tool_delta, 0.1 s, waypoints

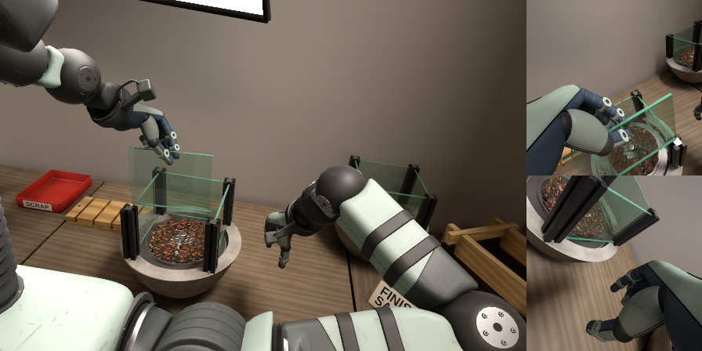R 78 472 570, 1 100 0, -40 0 92, 30, tips 13 10 105, 12 69 105, 5 36 62, -8 34 55. L -127 291 578, 50 87 -4, -9 1 -100, 0, tips 13 -31 104, 20 -43 104, 4 -42 105, -9 -30 52. Base. Camera 1490, 5 47 88, 99 -11 0

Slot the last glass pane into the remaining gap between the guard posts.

R500500500t500500500i500500500m500500499r500500499 L496501508500500500500t501487495i499503499m500506497r500500501 B500500500
